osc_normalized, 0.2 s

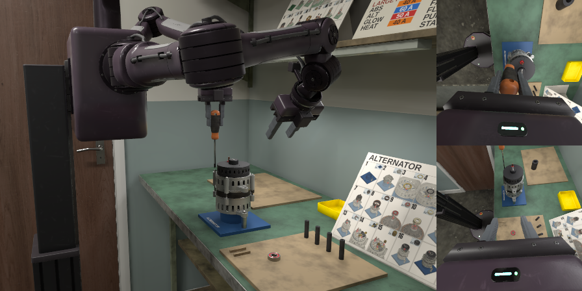R 432 -270 366, 0 71 -71, 100 0 0, 50. L 416 112 354, -1 0 -100, 99 -10 -1, 33. Base. Camera -87 -1055 494, 40 90 -17, 91 -40 0

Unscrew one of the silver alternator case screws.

[0.000, 0.000, 0.000, 0.000, 0.000, 0.000, 0.10, -0.002, -0.002, 0.001, -0.008, -0.009, -0.667, 0.58, 0.000, 0.000, 0.000]
